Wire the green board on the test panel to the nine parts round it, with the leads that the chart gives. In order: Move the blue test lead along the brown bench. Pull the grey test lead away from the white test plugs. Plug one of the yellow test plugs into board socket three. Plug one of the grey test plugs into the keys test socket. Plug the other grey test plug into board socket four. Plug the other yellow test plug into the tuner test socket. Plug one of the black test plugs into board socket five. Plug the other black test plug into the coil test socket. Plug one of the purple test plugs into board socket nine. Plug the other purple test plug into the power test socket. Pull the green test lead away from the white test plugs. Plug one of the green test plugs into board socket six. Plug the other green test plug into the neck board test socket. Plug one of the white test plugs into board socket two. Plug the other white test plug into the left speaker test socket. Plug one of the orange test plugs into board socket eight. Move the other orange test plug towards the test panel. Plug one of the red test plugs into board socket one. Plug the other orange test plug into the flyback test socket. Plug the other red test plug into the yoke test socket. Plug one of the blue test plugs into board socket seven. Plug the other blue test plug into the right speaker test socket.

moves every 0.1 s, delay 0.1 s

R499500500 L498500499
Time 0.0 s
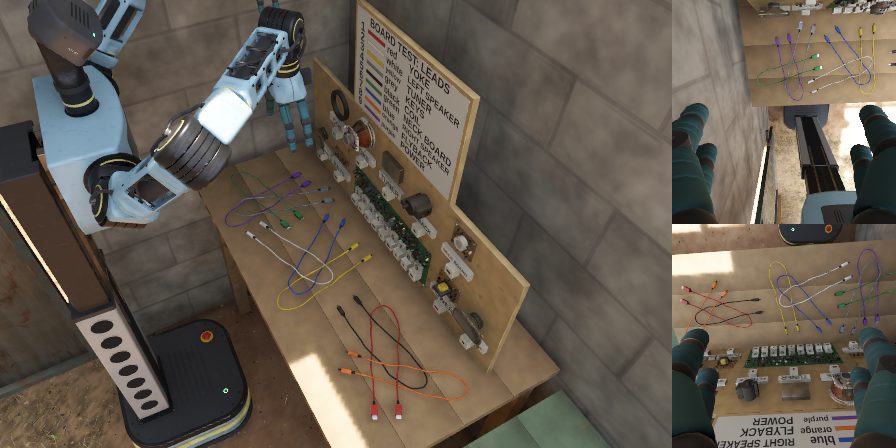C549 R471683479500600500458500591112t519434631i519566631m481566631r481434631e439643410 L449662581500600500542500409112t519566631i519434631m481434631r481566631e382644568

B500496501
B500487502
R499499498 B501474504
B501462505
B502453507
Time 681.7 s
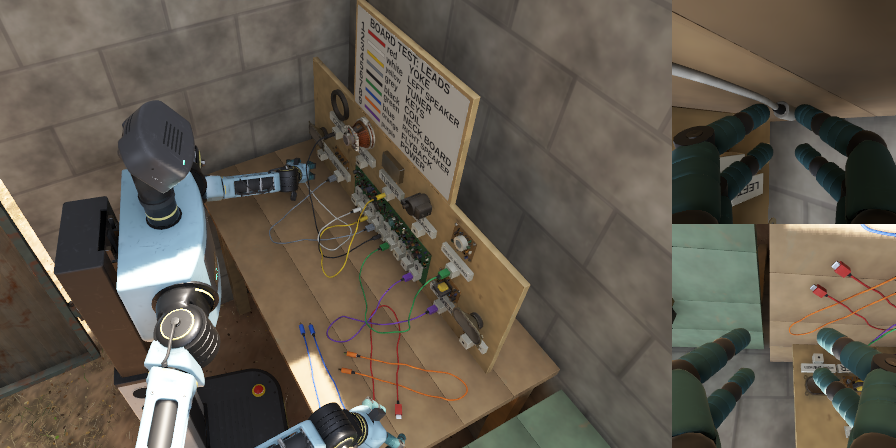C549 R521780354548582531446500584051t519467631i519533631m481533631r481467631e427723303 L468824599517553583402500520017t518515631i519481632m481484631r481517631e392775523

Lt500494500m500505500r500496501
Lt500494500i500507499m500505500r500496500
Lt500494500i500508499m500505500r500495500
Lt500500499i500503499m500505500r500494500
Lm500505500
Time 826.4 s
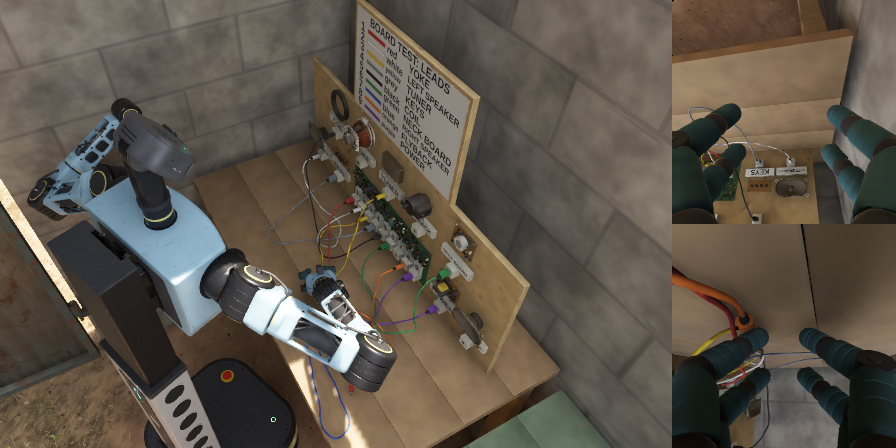C549 R482822482482565574403500476023t519481631i519519631m481519631r481481631e511751376 L377781564545588515469500595066t518541631i519459631m481459631r481541631e306764503

Re486518487
Re484520487
Re482522488
R500500499e480523487
R500500499501500500500e476526486
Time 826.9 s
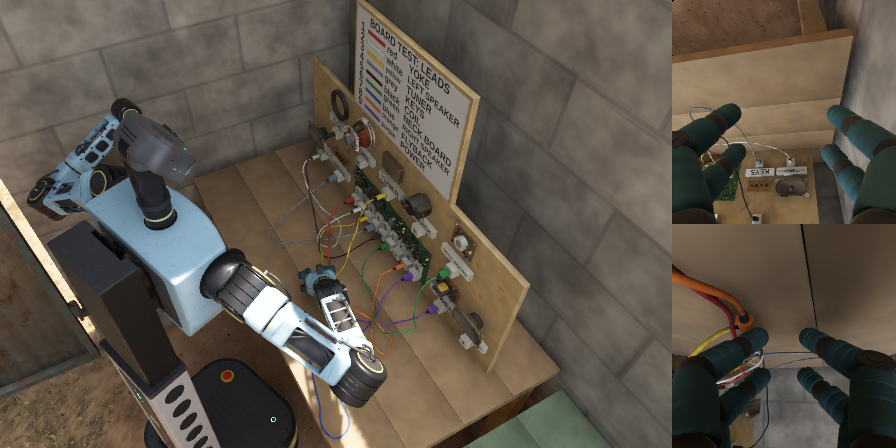C549 R482822482481565574403500476023t519481631i519519631m481519631r481481631e506758372 L377781564545588515469500595066t518541631i519459631m481459631r481541631e306764503

Re472529486
Re466534487
Re463534488
R501500498
Re481515496
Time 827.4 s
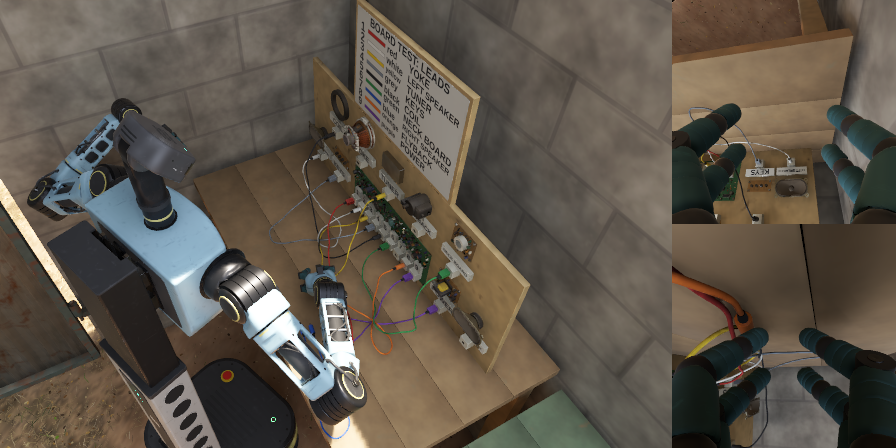C549 R481822482481564574403500475023t519481631i519519631m481519631r481481631e495769367 L377781564545588515469500595066t518541631i519459631m481459631r481541631e307764503

hold
hold
hold
hold
R500498499
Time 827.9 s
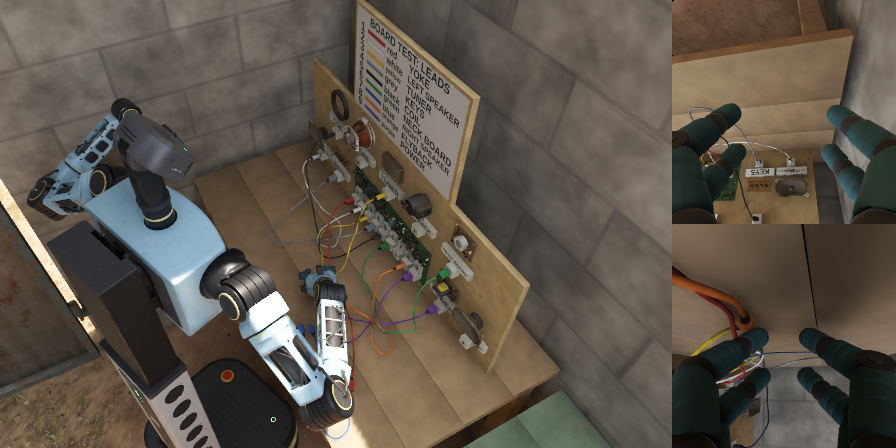C549 R482822482481564574403500476023t519481631i519519631m481519631r481481631e491773365 L377781564545588515469500595066t518541631i519459631m481459631r481541631e306764503

R501496500
R504494501502502500500
R507494502504504501500
R510496503506506501500
R513498504507508501500
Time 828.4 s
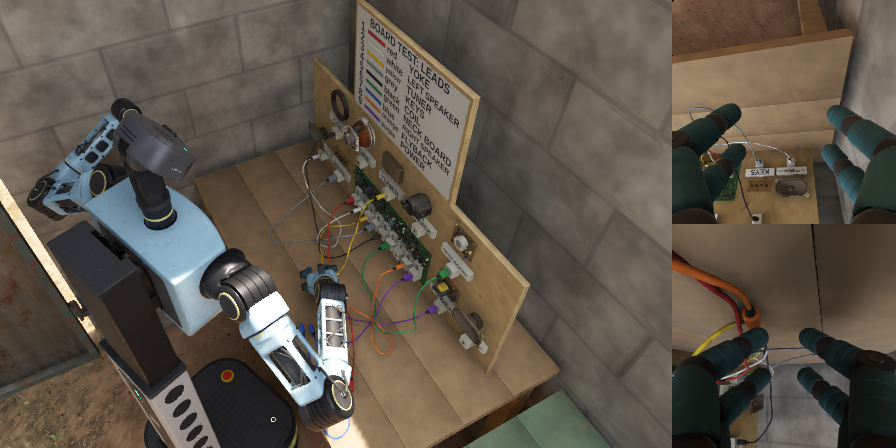C549 R483820482483563576402500478023t519481631i519519631m481519631r481481631e491773365 L377781564545588515469500595066t518541631i519459631m481459631r481541631e306764503

R512500504507508501500
R510502503506506501500
R506503502504504501500
R504503500
hold
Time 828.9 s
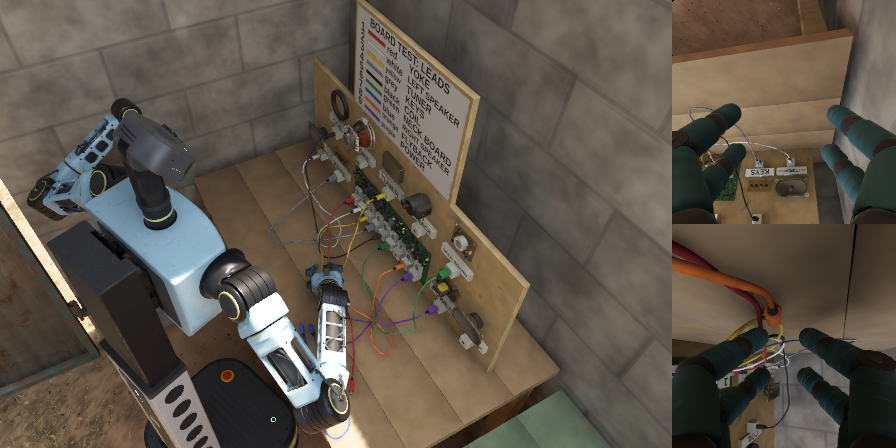C549 R487820484488556582401500486023t519481631i519519631m481519631r481481631e489774364 L377781564545588515469500595066t518541631i519459631m481459631r481541631e306764503

hold
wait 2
R500501500
R499502500
R499503500
R499503499
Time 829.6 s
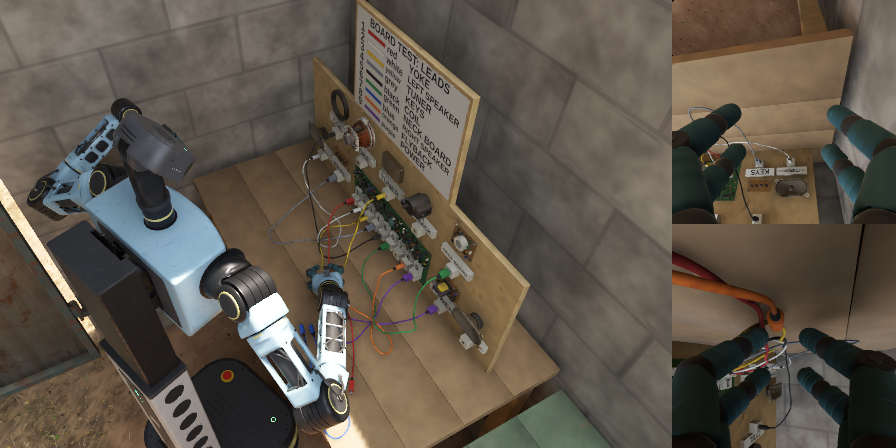C549 R488822484489556582401500487023t519481631i519519631m481519631r481481631e488774364 L377781564545588515469500595066t518541631i519459631m481459631r481541631e306764503

R500503499
R500503499
hold
hold
hold
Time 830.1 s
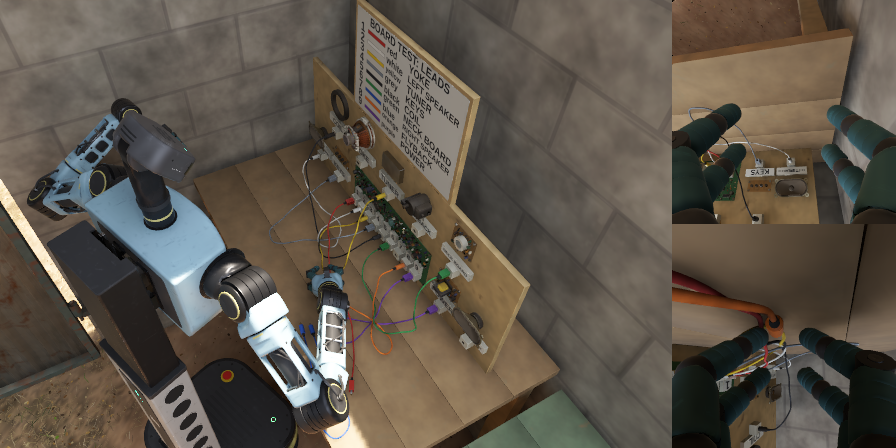C549 R487823484489556582401500487023t519481631i519519631m481519631r481481631e488774365 L377781564545588515469500595066t518541631i519459631m481459631r481541631e306764503

hold
R498500499t499500500
R496500498
R493501498
R491502497
R489503497501499500500
R488503497502498500500t501501500
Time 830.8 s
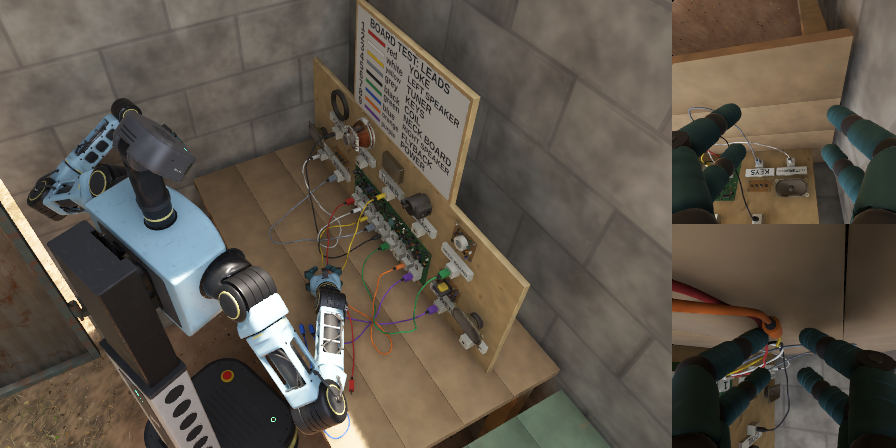C549 R486823484489556582401500487023t518480631i519519631m481519631r481481631e487775364 L377781564545588515469500595066t518541631i519459631m481459631r481541631e306764503

R488503498503493500500
R491502498503489500500
R496502498502489500500
R501502498501491501500t500501499
hold
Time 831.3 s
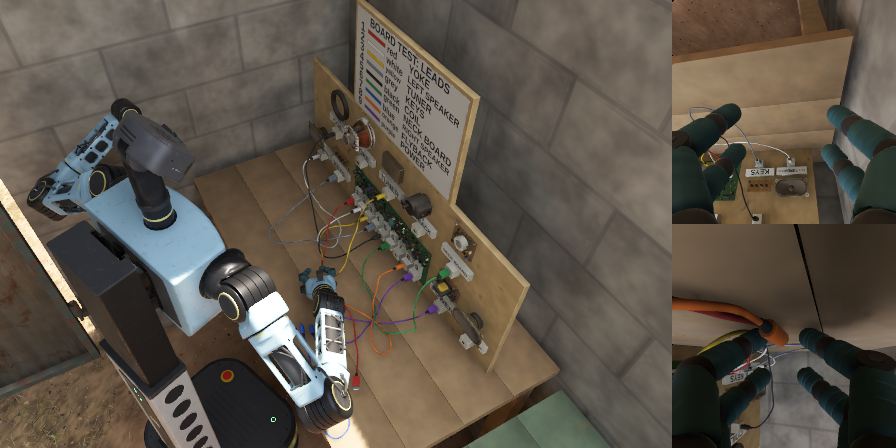C549 R482824483482553583402501478023t519481631i519519631m481519631r481481631e491772365 L377781564545588515469500595066t518541631i519459631m481459631r481541631e306764503

hold
hold
Rt501499500
hold
hold
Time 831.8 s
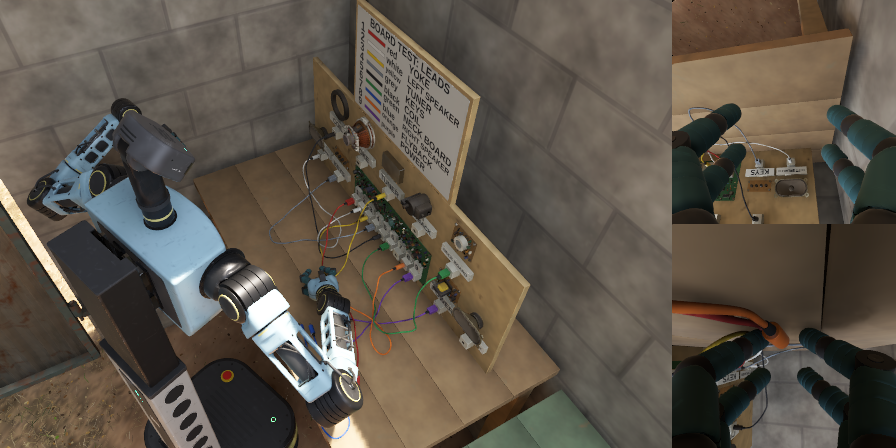C549 R482824483477553582404500474022t518482630i519519631m481519631r481481631e495769366 L377781564545588515469500595066t518541631i519459631m481459631r481541631e306764503

Rt501499501
R501500498500498500500
R502500498500495500500
R504501497499491500500
R506501496499486500500
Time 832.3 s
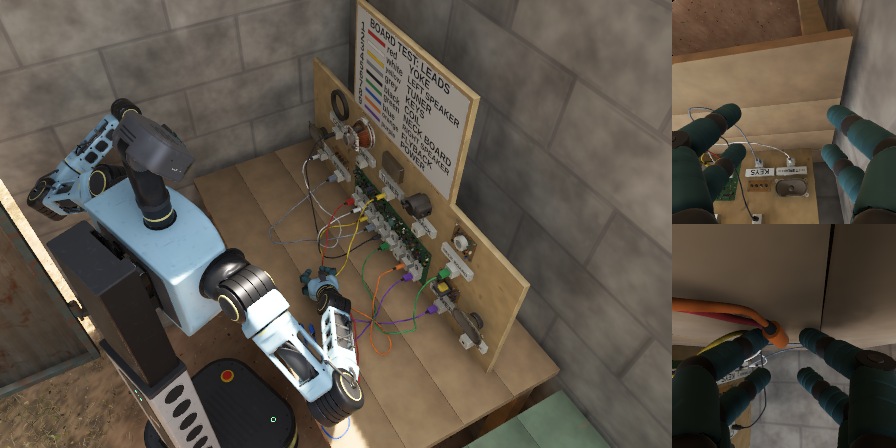C549 R482824483477553582404500473022t519481631i519519631m481519631r481481631e496768366 L377781564545588515469500595066t518541631i519459631m481459631r481541631e306764503

R507501495500484500500
R506500495500485500500
R504500496501488500500t500497500
hold
Rt500497501
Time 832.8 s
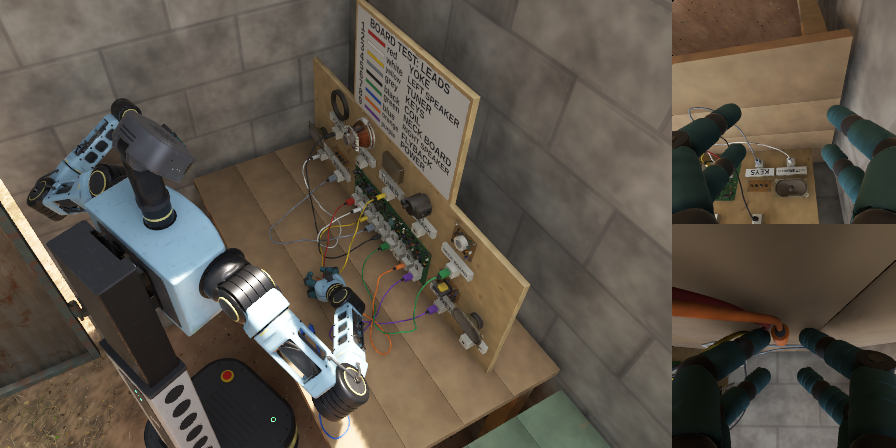C549 R484824482462553576411500455022t519482631i519519631m481519631r481481631e498767369 L377781564545588515469500595066t518541631i519459631m481459631r481541631e306764503

R501500499t501498501
hold
hold
hold
R501502500t500505500i500495500m500496500r500505500
R502503500
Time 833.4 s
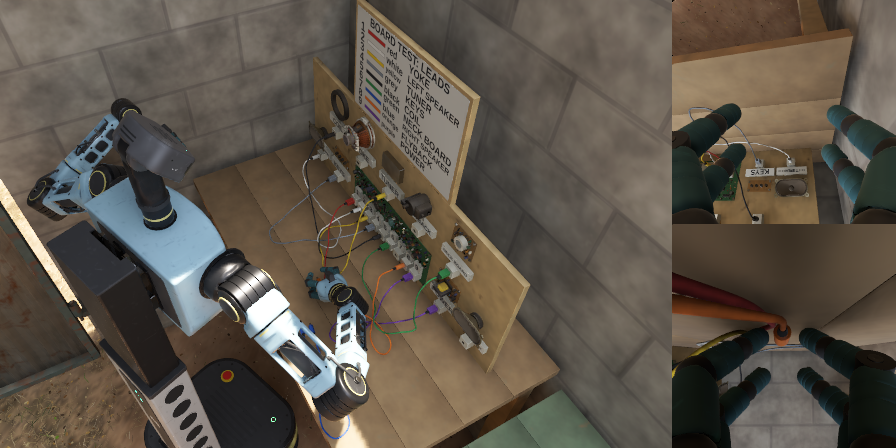C549 R484824481460553575412500452023t519481631i519519631m481519631r481481631e498768369 L377781564545588515469500595066t518541631i519459631m481459631r481541631e306764503

Rt500505500i500495500m500496500
Rt500506500i500495500m500496500r500505500
Rt500506500i500494500m500496500r500505500
Rt500507499m500496500
Rt501507499i500493499m500496500r500505500
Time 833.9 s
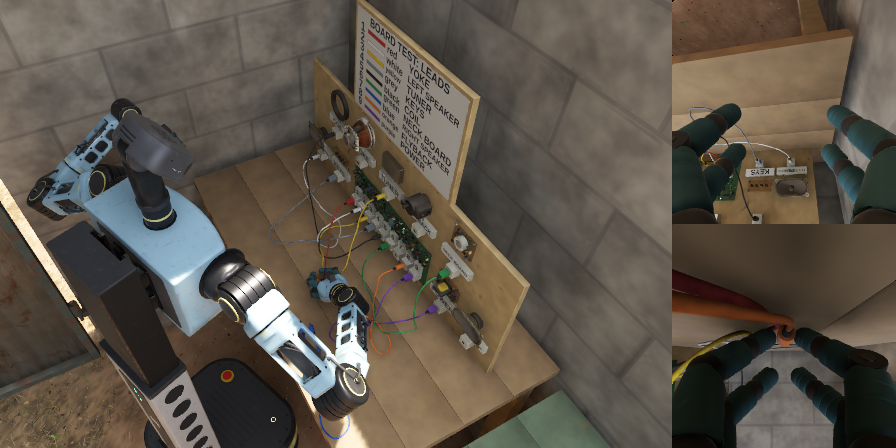C549 R484824481460553575412501452013t518486632i519516632m481514631r481487631e498768369 L377781564545588515469500595066t518541631i519459631m481459631r481541631e307764503

Rt501505499i500498499m500496500r500505500
Rt501502499m500496500r500505500
Rm500496500r500505500
Rm500496500r500505500
Ri500498499m500495500r500505500
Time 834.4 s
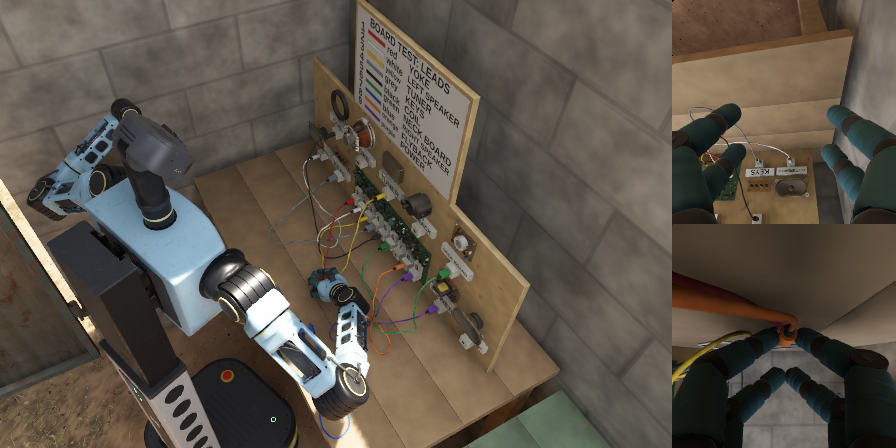C549 R484824481460553575412500452011t518489632i519516632m481508631r481494631e498768369 L377781564545588515469500595066t518541631i519459631m481459631r481541631e306764503

R500502500m500499499
Rt500505498i500493498m500494497r500506497
R500500500t500507497i500489496m500491495r500509494
R500498500r500509495
R500496500
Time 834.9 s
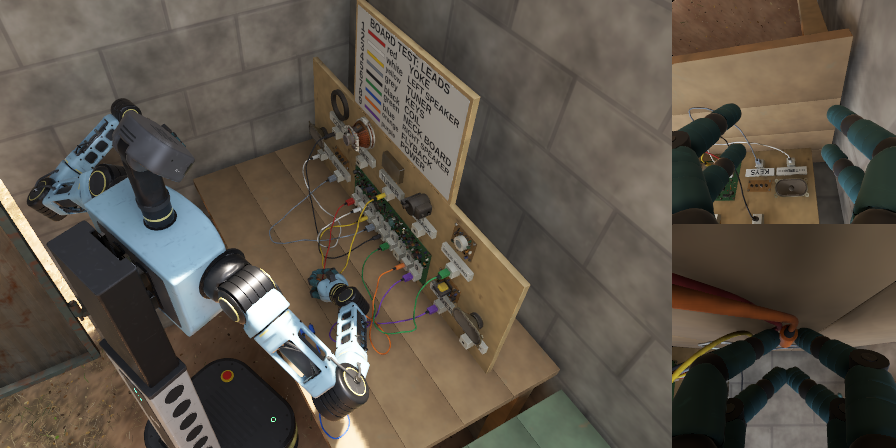C549 R484824481460553575412500452009t518490631i519515631m481508631r481496631e498768369 L377781564545588515469500595066t518541631i519459631m481459631r481541631e306764503

R500493499i500490497
R500487498499502500500t501504499i500493498m500494498r500506498
R501481496499504500500i500494498m500495498r500505498
R502476495498507499500
R503475494498508499500
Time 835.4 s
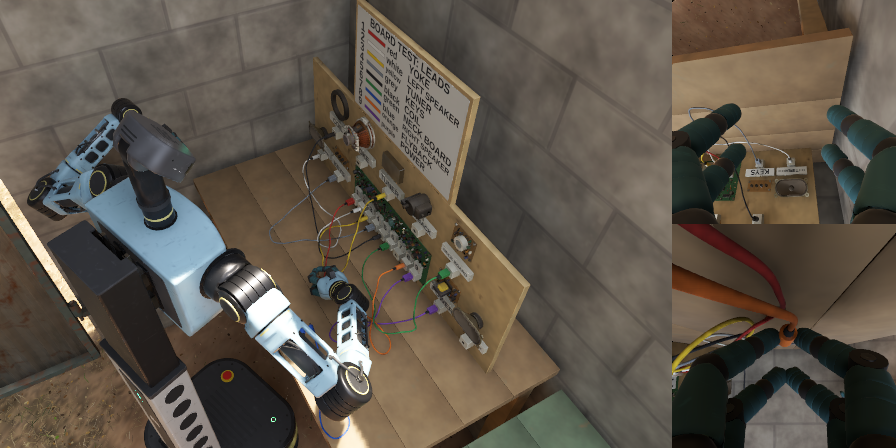C549 R485821481461554575411500454009t519490631i519515631m481508631r481495631e499766368 L377781564545588515469500595066t518541631i519459631m481459631r481541631e307764503

R503478494498508499500
R502483495499506499500
hold
R500495498500502500500
hold
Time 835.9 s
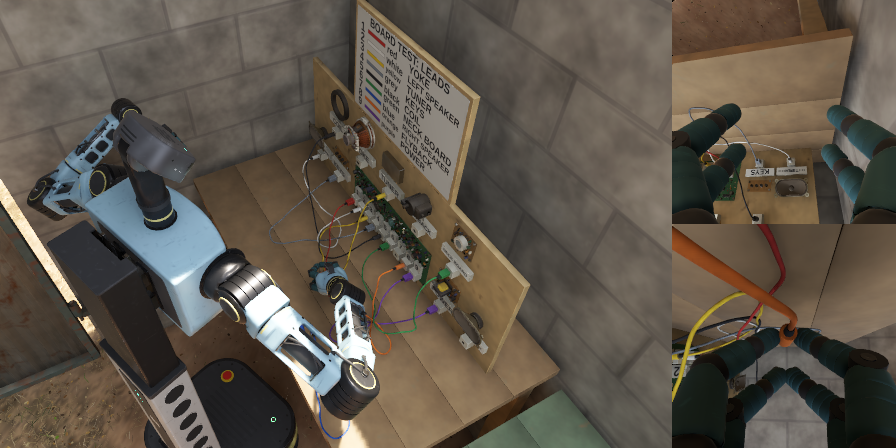C549 R486813479469556577407500462009t519490631i519515631m481508631r481495631e503756365 L377781564545588515469500595066t518541631i519459631m481459631r481541631e306764503

hold
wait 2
R501497498500502500500t500507497i500490496m500490496r500509495
R503494497500504500500i500488496m500489495r500511495
R506489495500509500500
R509484493500513500500t500507497
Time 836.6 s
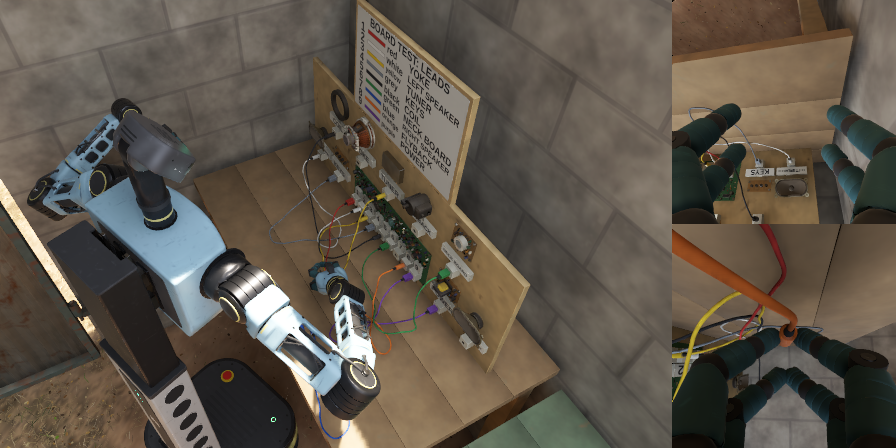C549 R487812479471556577406500465008t519490631i519515631m481507631r481496631e503755365 L377781564545588515469500595066t518541631i519459631m481459631r481541631e306764503

R512479491500518500500
R515473491500521500500
R525469497501523500500
R536467504502524500500t500509496i500486494m500487494r500513493e499484495
R545467510502525500500t500510496i500484493m500485493r500515492
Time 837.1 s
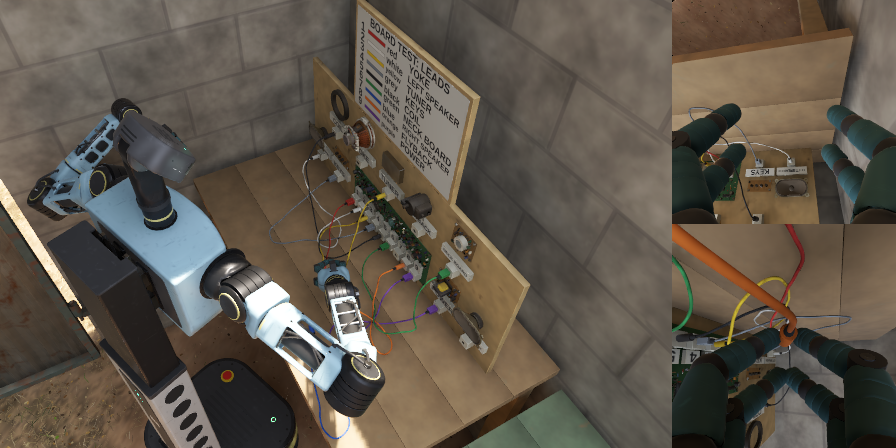C549 R493805476490557581401500487008t519490631i519514631m481507631r481496631e504742362 L377781564545588515469500595066t518541631i519459631m481459631r481541631e307764503

R549468511501525500500t500511495i500482492m500483491r500517490
R549468510501526500500t500513494i500480491m500481490r500519489
R547469510501526500500t500514493i500478489m500479488r500521487
R542469510501526500500t500515493i500477489m500478488
R537470510500526500500r500521487
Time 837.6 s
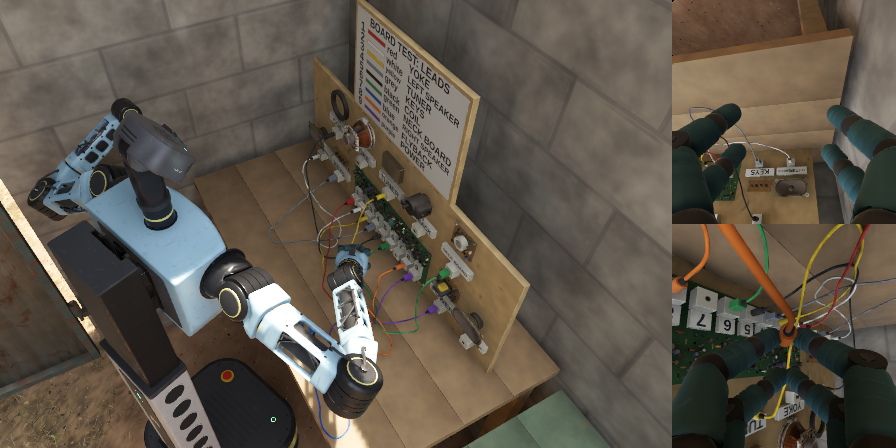C549 R511792480516556581402500520007t519491631i519514631m481507631r481496631e503744361 L377781564545588515469500595066t518541631i519459631m481459631r481541631e306764503

R532470509500526500500
R527471508500526500500
R523471506501526500500
R519471504501526500500
R516471501500525500500
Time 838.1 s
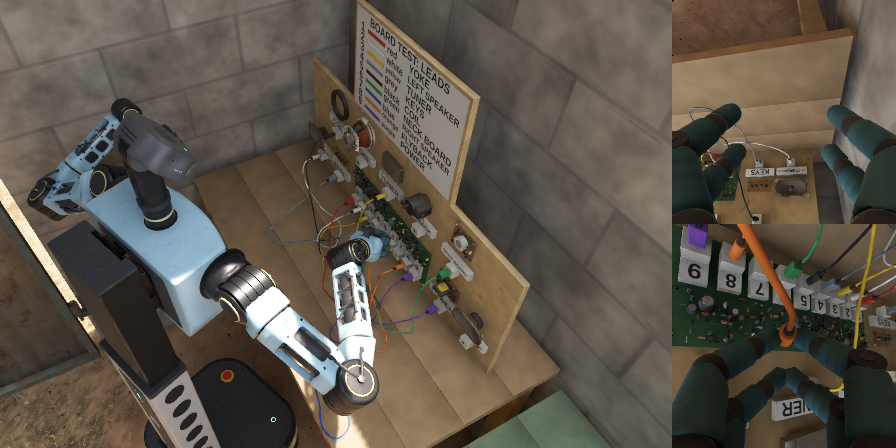C549 R525781483543556571414500552007t519491631i519514631m481507631r481496631e503760368 L377781564545588515469500595066t518541631i519459631m481459631r481541631e307764503

R513472498500525500500
R511475494500524500500
R509480490500522500500
R508487487500519500500
R508494485500516500500
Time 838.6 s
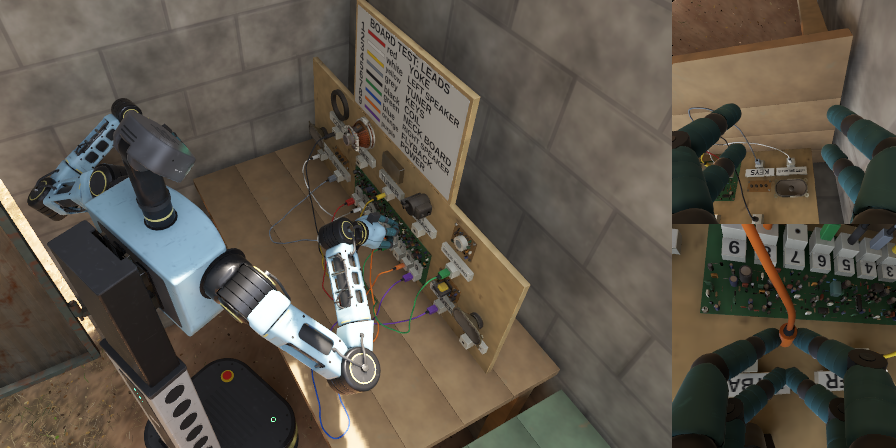C549 R532771482564556553436500577007t519491631i519514631m481507631r481496631e505769382 L377781564545588515469500595066t518541631i519459631m481459631r481541631e306764503

R508500485500513500500
R507504486500511500500
R507504491499508500500t500510496i500483493m500484492r500515492
R507504496499506500500t500506498i500489496m500490496r500510496
hold
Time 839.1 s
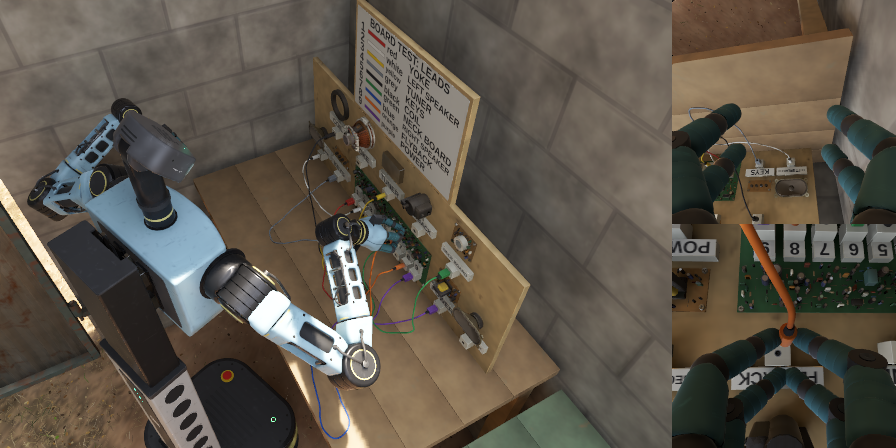C549 R535770477572556542450500586007t519491631i519514631m481507631r481496631e505770384 L377781564545588515469500595066t518541631i519459631m481459631r481541631e306764503

R503501500r500510495
Rm500489495
hold
hold
hold
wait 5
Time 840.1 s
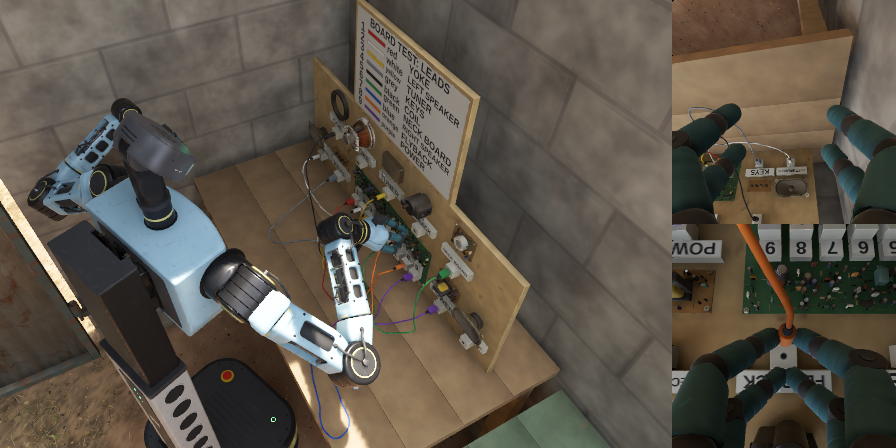C549 R536771476573556539453500588008t519490631i519514631m481507631r481496631e505771386 L377781564545588515469500595066t518541631i519459631m481459631r481541631e306764503

R502497500500499501500
R505495501500498502500
R508493502499497503500
R509493502499497503500
R509493502499497503500
R509493502499497502500
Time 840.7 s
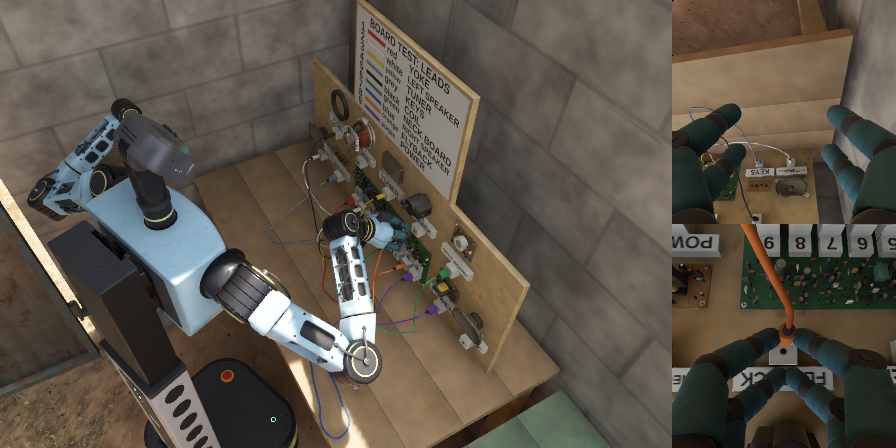C549 R539769477570559540451500587008t519490631i519514631m481507631r481496631e506770386 L377781564545588515469500595066t518541631i519459631m481459631r481541631e306764503

R509494503
R508496502499498501500
hold
hold
hold
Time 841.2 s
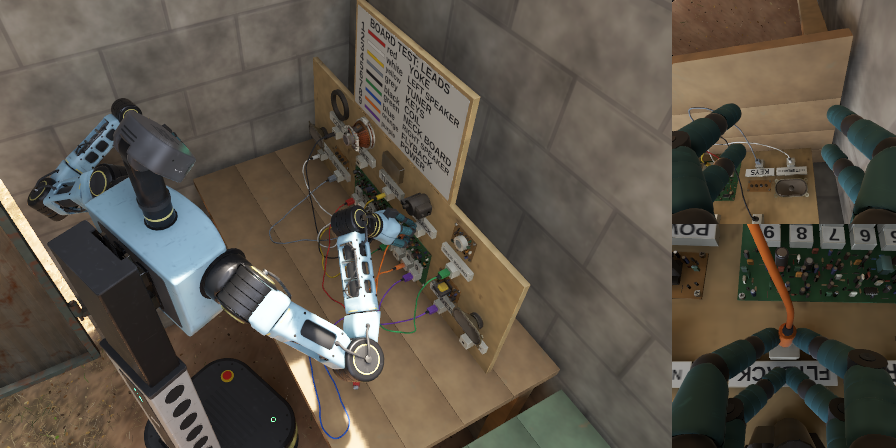C549 R542767478568560541448500586008t519490631i519514631m481507631r481496631e507769387 L377781564545588515469500595066t518541631i519459631m481459631r481541631e307764503

R500500499
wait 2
R501500500
R502500501
R503500502
R504500502
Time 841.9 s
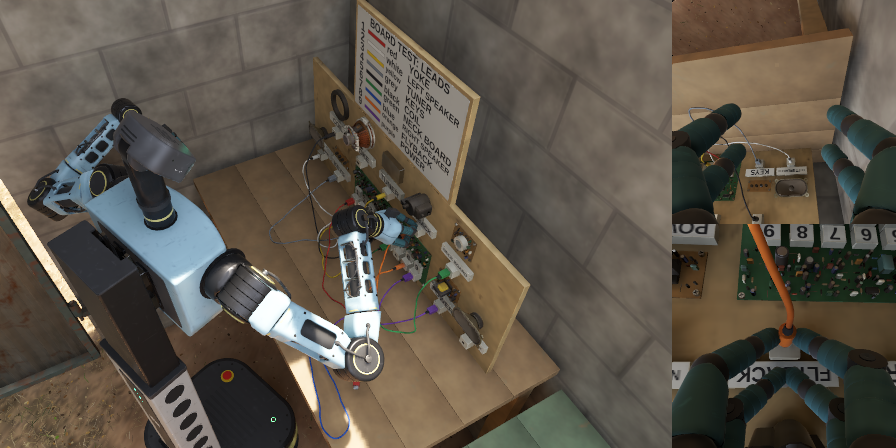C549 R543768479568560541448500586008t519490631i519514631m481507631r481496631e507769387 L377781564545588515469500595066t518541631i519459631m481459631r481541631e306764503

hold
R503499501
hold
hold
hold
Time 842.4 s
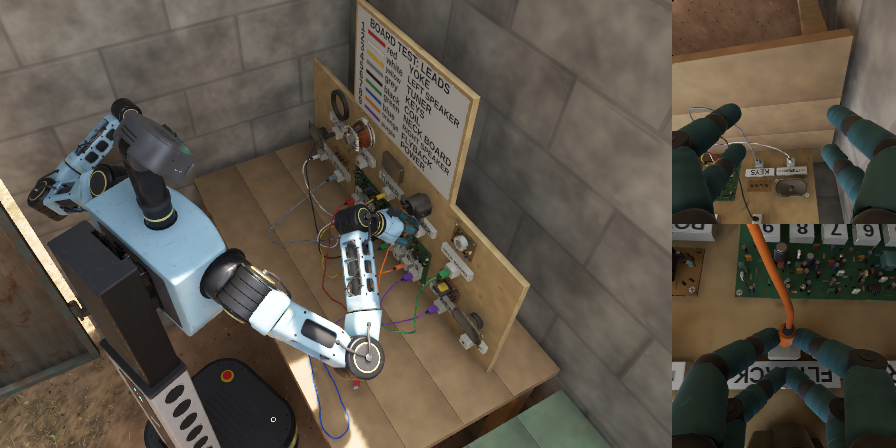C549 R544768480568560541448500586008t519490631i519514631m481507631r481496631e507769388 L377781564545588515469500595066t518541631i519459631m481459631r481541631e307764503

hold
hold
hold
R501500499
hold
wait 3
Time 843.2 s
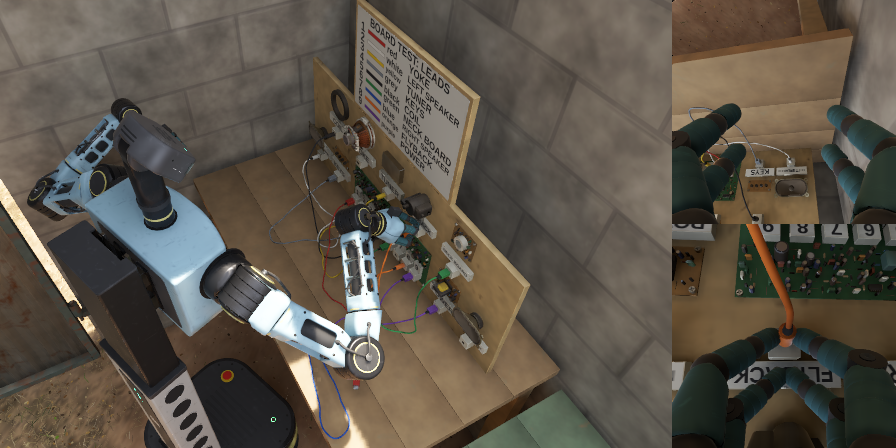C549 R544768480568560541448500585008t519490631i519514631m481507631r481496631e507769388 L377781564545588515469500595066t518541631i519459631m481459631r481541631e306764503

hold
R501500500t500509496i501487495m500487494r500513494
Rt500511495i501485494m500485492r500515492
Rt500512495i501482493m500483491r500517491
R501499499t499513494i501480491m500481490r500519489
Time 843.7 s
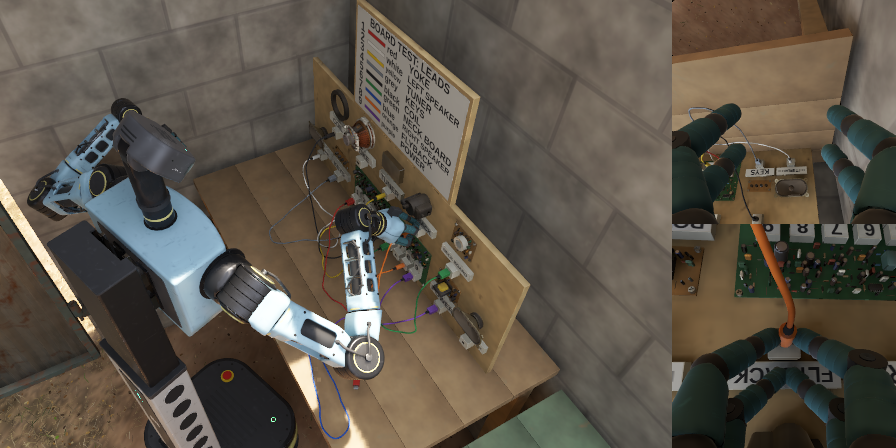C549 R544768480568560541448500585007t519491631i519514631m481507631r481496631e507769389 L377781564545588515469500595066t518541631i519459631m481459631r481541631e306764503

Rt499514493i501478489m500479488r500521487
Rt500515493i501477489m500478488r500522487
Ri501477489
Ri501477489
hold
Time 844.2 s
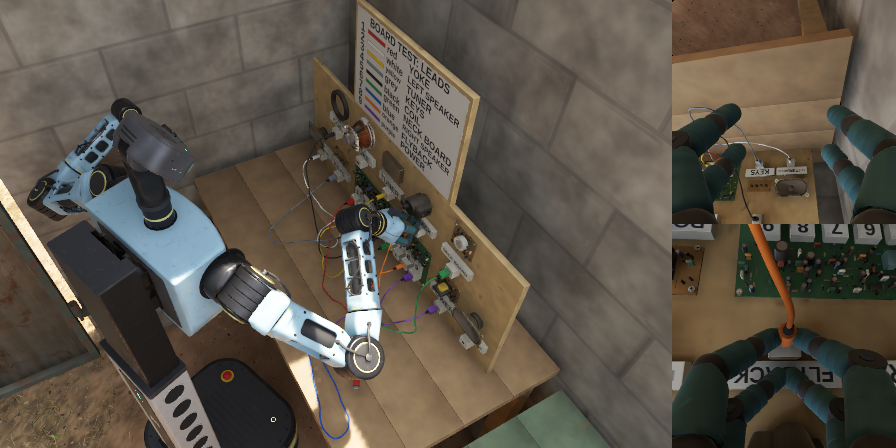C549 R544768480568560541448500585007t519491631i519514631m481507631r481496631e507769389 L377781564545588515469500595066t518541631i519459631m481459631r481541631e306764503

R501500500
R502500500
hold
R502500500
R503500500
hold
R503500500
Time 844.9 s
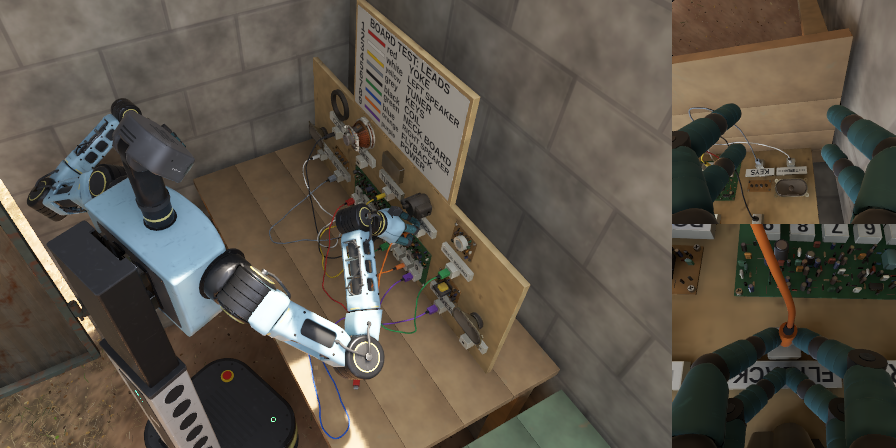C549 R544768480568561541448500585007t519491631i519514631m481507631r481496631e508769389 L377781564545588515469500595066t518541631i519459631m481459631r481541631e306764503

R503500501
R504500501
hold
hold
R503501500
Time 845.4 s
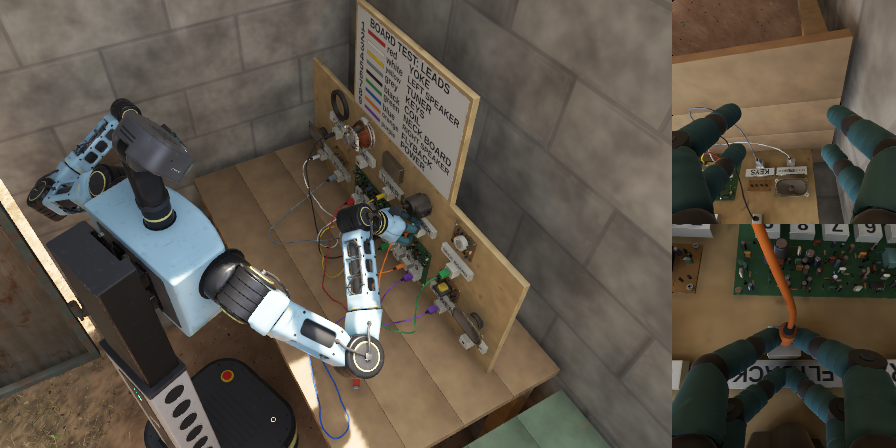C549 R545767480568561541448500585007t519491631i519514631m481507631r481496631e508769389 L377781564545588515469500595066t518541631i519459631m481459631r481541631e306764503

hold
hold
R501501499t500507497i501488495m500489494r500511494
R499501498t501500500i500499500m500501500r500501500
Rt500498500i500502500m500502500r500498500
R499501498t500496500i500504500m500504500r500496500
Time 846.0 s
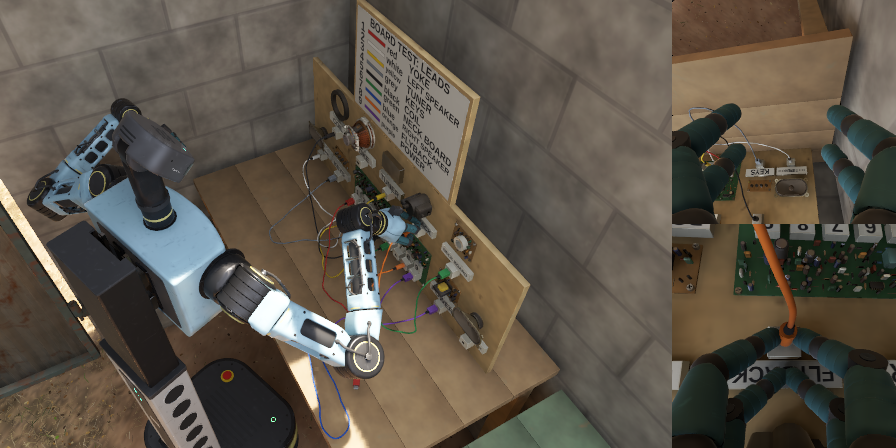C549 R545768480568560541448500585008t519490631i519515631m481508631r481496631e508769389 L377781564545588515469500595066t518541631i519459631m481459631r481541631e306764503

R497501498501502498500t499492500i500508500m500508500r500488500
R495501497502503496500t499492500i500508500m500508500
R493501497503505495500t499496500i500503500r500491500
R493501497503505495500i500497500
R494502498503504496500i500495500
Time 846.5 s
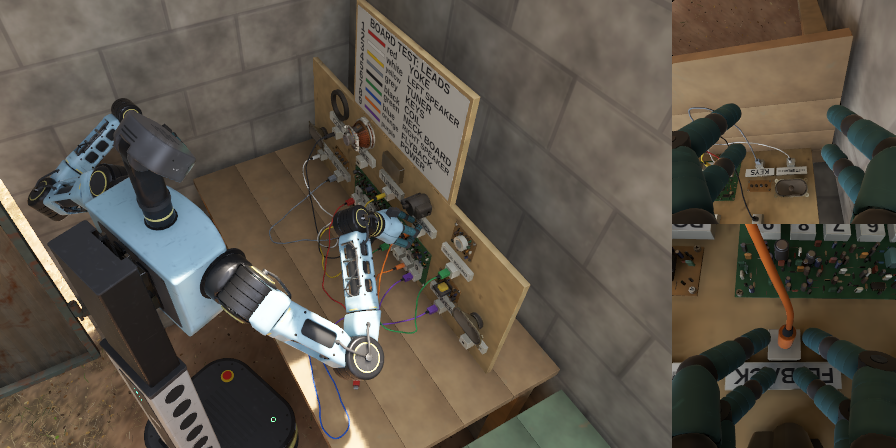C549 R544768480570558541450500586024t519482631i519522631m481515631r481485631e507769388 L377781564545588515469500595066t518541631i519459631m481459631r481541631e307764503

hold
hold
hold
hold
hold
R500499499
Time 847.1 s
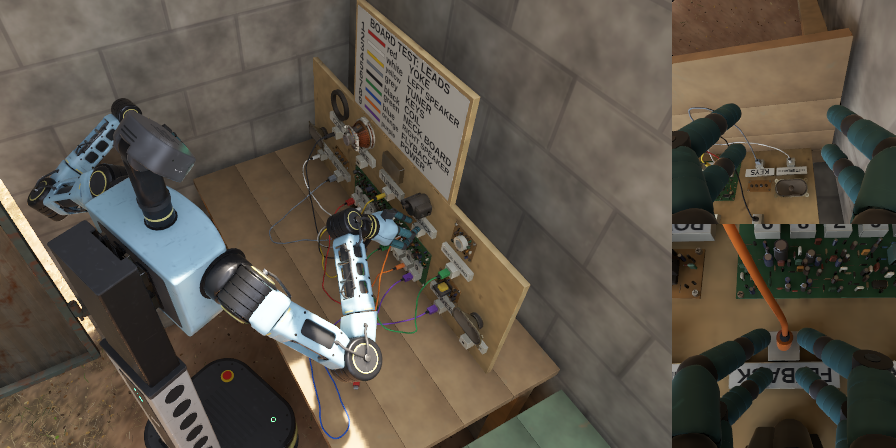C549 R542769479574554539453500589019t518482631i519518631m481517631r481483631e506770388 L377781564545588515469500595066t518541631i519459631m481459631r481541631e306764503

R500499498
R500498498
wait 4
R500500499500501500500t500504500i500495500m500494500r500506500
R500500500500502500500
R500500500500503500500t500504500i500495500r500506500
R500500500500503500500t500505500i500494500m500494500r500506500
